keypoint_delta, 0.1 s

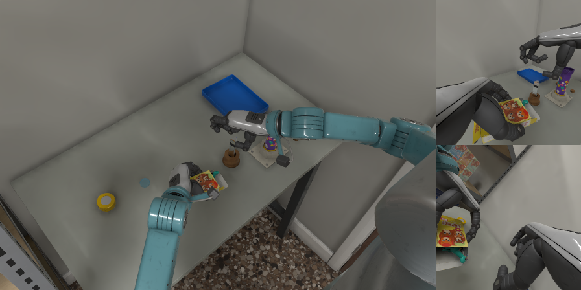R 65 764 608, -39 91 17, -83 -42 35, 30, tips 16 16 107, 16 78 107, 6 44 74. L 13 819 508, 55 77 33, 48 3 -88, 53, tips 16 -12 124, 21 -79 125, 4 -79 125. Base. Camera 940, 5 79 61, 100 -6 0

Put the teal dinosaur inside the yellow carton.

R500501500504501497496497501t500499500i500500500m500500500 L493479511498496488529497469t500486498i500508499m500505499 B500500500
